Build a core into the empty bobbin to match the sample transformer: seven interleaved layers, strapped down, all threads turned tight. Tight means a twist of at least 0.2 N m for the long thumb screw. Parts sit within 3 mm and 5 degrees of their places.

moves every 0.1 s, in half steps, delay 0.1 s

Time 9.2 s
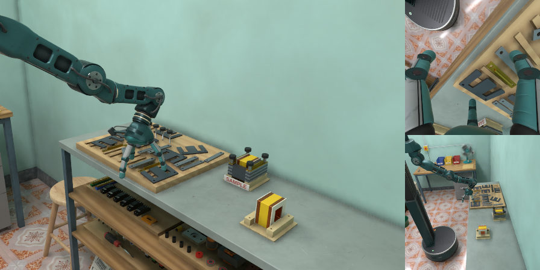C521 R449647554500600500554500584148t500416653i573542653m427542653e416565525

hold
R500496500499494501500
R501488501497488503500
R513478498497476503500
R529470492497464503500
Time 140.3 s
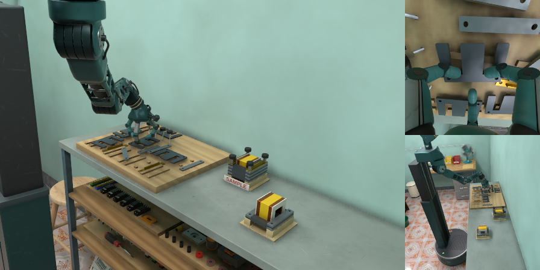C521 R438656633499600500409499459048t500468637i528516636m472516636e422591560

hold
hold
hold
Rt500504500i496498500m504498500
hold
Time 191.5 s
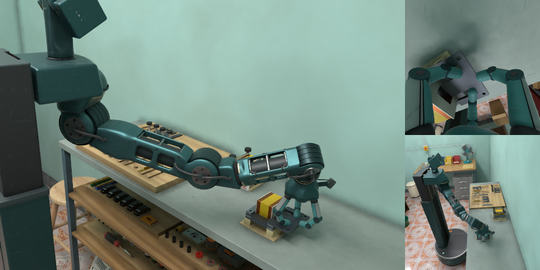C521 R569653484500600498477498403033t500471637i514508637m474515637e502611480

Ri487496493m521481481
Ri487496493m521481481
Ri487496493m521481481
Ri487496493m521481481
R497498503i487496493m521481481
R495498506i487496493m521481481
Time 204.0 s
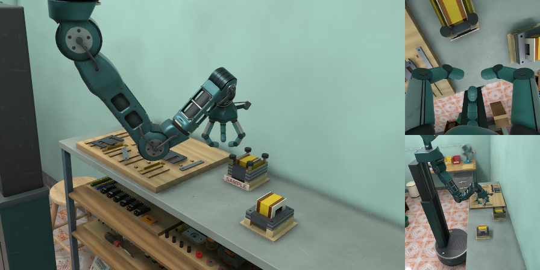C521 R517621544508600503499503400035t500474637i523513636m478513637e465606509

R418532585499462504500
R418530585499460504500
R420528584497460503500
R418528582497462503500
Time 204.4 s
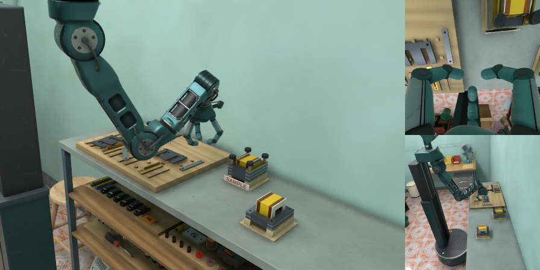C521 R499627562505600503526502404035t500474637i523513636m478513637e456609516

R415528582497462506500
R417528584497462506500
R417528584497462503500
R417530584497466503500
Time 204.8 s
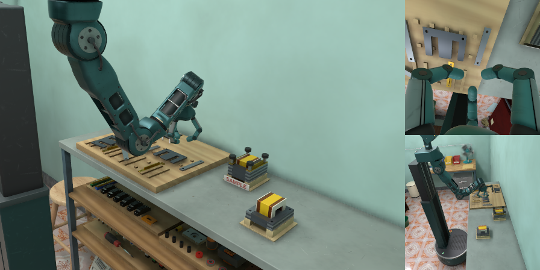C521 R481633580502600501552500415035t500474637i523513636m478513637e450610523

R420532584499468504500
R421534582500470503500
R424534582501474501500
R431534577501478501500
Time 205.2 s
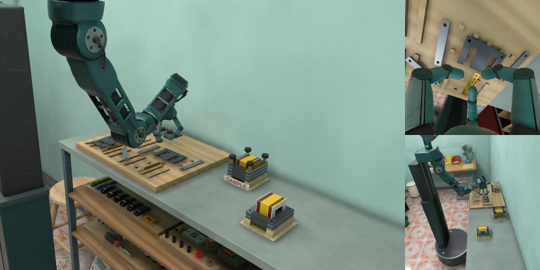C521 R463641598500600499571499429035t500474637i523513636m478513637e444608532

R439532569503482500500
R457524550503488500500
R474514531501492501500
R489506515
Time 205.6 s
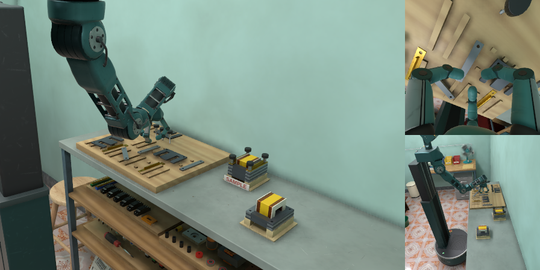C521 R452647611500600499579499438035t500474637i523513636m478513637e440605540

hold
R501500499501500499500
hold
hold
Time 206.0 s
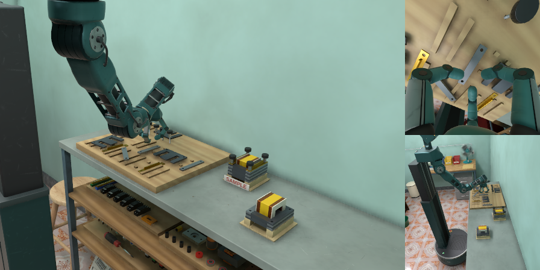C521 R451647612500600500579500439035t500474637i523513636m478513637e440604542

hold
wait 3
R503500500
hold
hold
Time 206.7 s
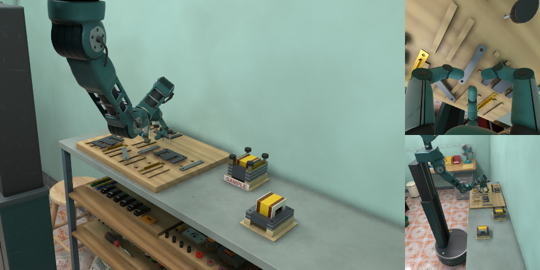C521 R451647612500600500579500439035t500474637i523513636m478513637e440604542

hold
Rt500497500i503501500m497502500
hold
hold
hold
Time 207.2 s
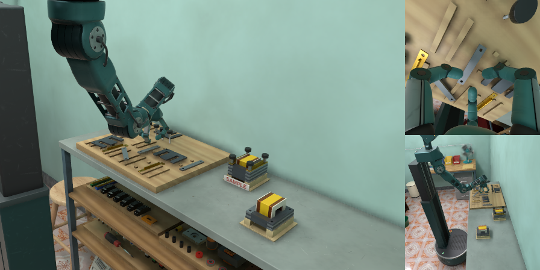C521 R451647612500600500579500439041t500471637i525514636m475514637e440604542

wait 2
R500506500499500501500
R501514499497500503500
R501524499496500504500
R501532499496500504500
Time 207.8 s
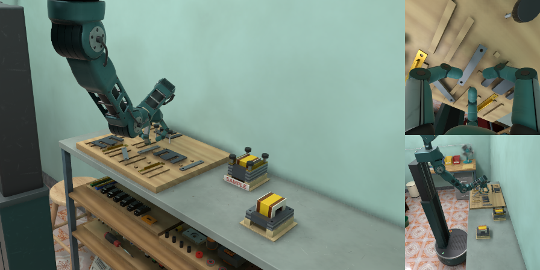C521 R451649611499600498580500439041t500471637i525515636m475515637e440604542

R503536500496502504500
R503534500
R500526500499500501500
R500518500
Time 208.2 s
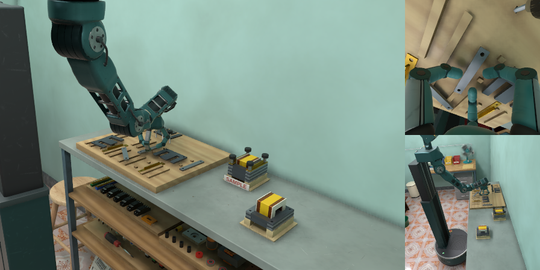C521 R452657611496600496579500439041t500471637i525515636m475515637e441603543

R500510500
R500506500500500500500
hold
hold
